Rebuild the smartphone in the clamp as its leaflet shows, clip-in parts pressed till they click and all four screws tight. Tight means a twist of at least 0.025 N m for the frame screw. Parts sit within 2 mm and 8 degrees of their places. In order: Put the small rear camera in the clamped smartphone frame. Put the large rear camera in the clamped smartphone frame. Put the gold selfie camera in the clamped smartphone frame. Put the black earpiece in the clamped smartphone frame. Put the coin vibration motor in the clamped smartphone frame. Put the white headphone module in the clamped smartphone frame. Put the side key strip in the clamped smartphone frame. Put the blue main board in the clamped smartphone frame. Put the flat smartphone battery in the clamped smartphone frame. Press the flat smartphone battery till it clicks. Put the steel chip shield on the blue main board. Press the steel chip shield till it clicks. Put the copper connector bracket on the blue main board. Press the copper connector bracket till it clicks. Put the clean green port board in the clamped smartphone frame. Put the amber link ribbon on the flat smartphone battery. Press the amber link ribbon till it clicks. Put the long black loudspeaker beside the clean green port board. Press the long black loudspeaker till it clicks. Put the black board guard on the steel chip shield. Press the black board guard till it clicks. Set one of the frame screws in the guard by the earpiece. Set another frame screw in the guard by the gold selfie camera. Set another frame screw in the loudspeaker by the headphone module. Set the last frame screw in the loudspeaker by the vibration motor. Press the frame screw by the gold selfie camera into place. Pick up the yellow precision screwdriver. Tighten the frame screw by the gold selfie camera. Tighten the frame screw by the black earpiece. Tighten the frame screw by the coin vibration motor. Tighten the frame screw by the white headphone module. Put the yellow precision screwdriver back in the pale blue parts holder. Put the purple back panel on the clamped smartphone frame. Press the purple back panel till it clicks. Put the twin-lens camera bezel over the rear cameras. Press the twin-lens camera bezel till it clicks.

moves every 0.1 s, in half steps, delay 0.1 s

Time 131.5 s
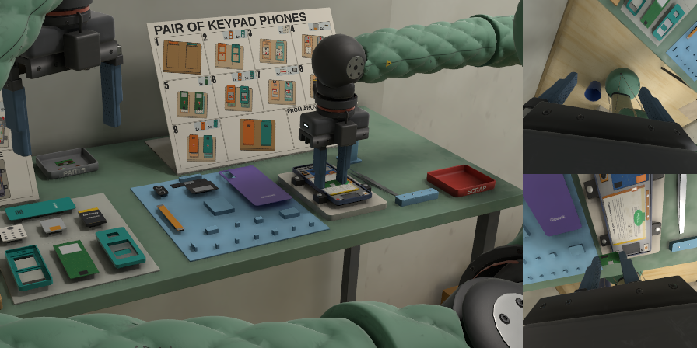C524 R537640551500600500589500546033e650590611 L448580446500600500564500577110e434575331

R531518510
R515516504
R505512502499500498500
R503508501
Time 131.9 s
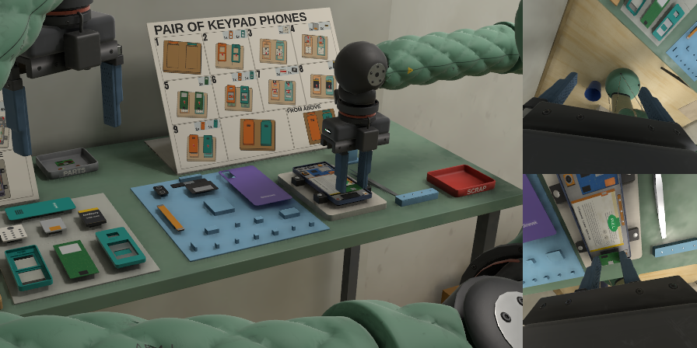C524 R543644553500600500589500545033e655593611 L448580446500600500564500577110e434575331

hold
hold
hold
hold
hold
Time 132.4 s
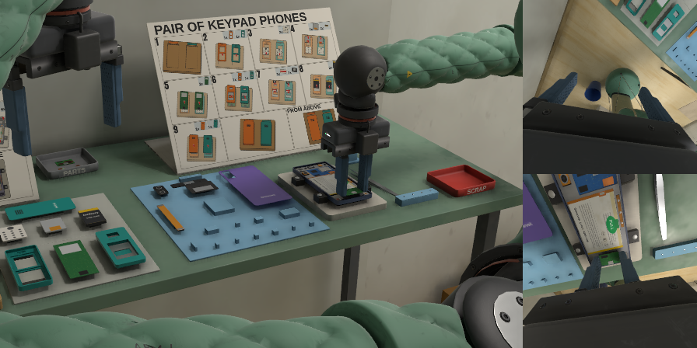C524 R543645553501600500589499545033e655593611 L448580446500600500564500577110e434575331

R501498497
hold
R501498497
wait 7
R502500499
R502504499
